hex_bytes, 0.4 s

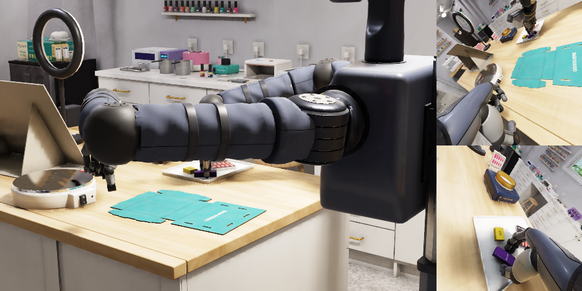R -41 519 1902, 0 100 0, -6 0 100, 31, tips 15 24 124, 23 70 125, 6 70 125, -10 40 66, -22 39 60. L -233 431 1448, 0 100 0, 21 0 -98, 27, tips 16 -18 106, 16 -76 107, 6 -44 74, -10 -40 66, -22 -39 60. Base. Camera 538, 0 23 97, 100 2 0

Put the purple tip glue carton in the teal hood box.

800800800800800800F9780D8547ED8037E47F98017DA7FA8018017E380B8007E3800800800800800800B80800800800800800800800800800800800800800800800800800800
